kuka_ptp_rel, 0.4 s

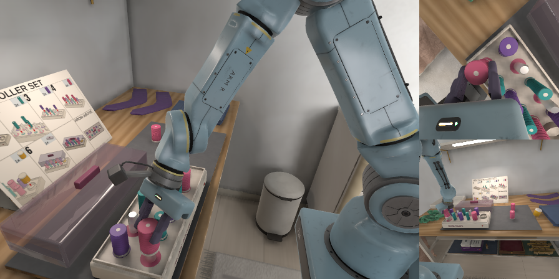R joints 16 31 24 124 60 21 56, 525 118 145, 28 50 -82, 87 -50 -1, 36. Torso joints 526. Base. Camera 364 413 523, 13 -86 -50, -98 -19 7

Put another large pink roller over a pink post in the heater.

PTP_REL {A1 3.57, A2 5.01, A3 4.97, A4 0.56, A5 8.30, A6 -5.97, A7 -7.81}
GRIP(0.0)
